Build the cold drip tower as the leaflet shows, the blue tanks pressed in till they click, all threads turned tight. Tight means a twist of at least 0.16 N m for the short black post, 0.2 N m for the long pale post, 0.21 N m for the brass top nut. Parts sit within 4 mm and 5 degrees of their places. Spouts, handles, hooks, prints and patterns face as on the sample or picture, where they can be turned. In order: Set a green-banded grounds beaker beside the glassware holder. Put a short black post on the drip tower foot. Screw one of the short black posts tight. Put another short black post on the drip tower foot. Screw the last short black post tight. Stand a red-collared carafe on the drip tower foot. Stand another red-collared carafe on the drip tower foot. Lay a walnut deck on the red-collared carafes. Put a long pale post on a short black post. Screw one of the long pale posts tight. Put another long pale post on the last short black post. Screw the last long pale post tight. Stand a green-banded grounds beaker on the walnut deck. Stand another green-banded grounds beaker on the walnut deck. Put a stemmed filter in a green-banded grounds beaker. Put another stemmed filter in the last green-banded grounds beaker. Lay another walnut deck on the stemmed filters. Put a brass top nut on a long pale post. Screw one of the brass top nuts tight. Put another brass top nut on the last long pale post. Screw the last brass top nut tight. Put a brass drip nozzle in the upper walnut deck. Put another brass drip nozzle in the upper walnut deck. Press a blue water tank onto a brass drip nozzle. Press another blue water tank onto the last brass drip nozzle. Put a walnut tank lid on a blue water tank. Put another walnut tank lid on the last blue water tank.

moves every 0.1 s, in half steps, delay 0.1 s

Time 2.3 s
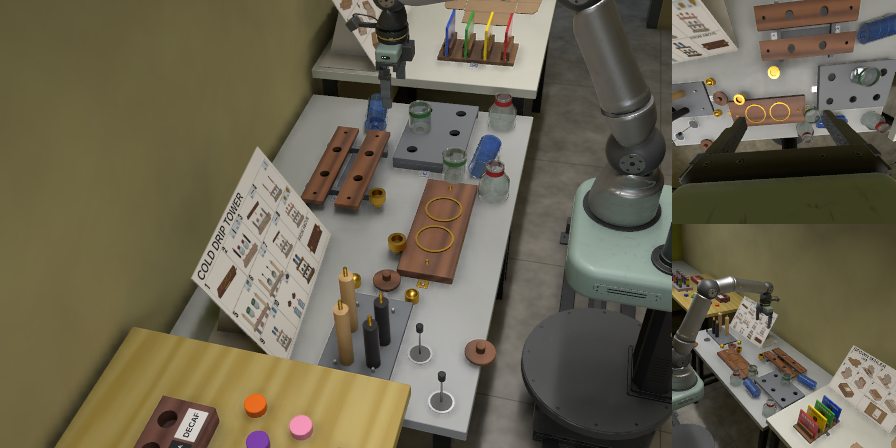C542 R516723601500600500532500595110e602654573

hold
R505504502
R511508504500498500500
R524520509500496500500
R541538515500492500500
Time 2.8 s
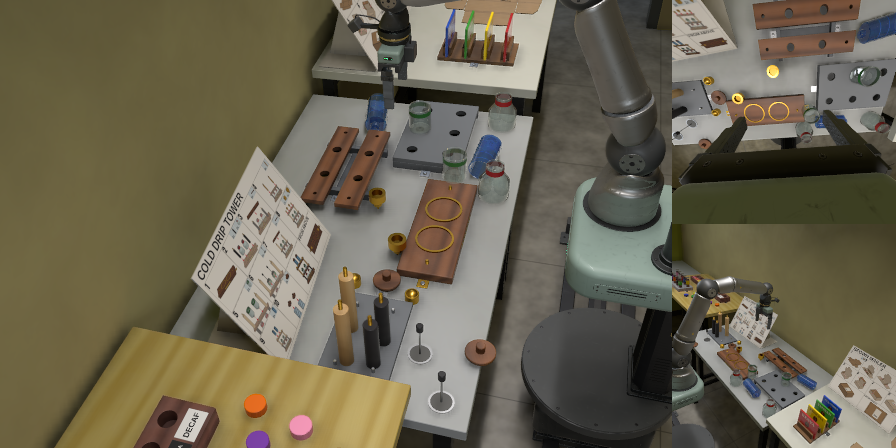C542 R519725602500600500530500595110e604653573

R554552520500490500500
R562560523500490500471
R568566525500488500500
R569566525500488500500
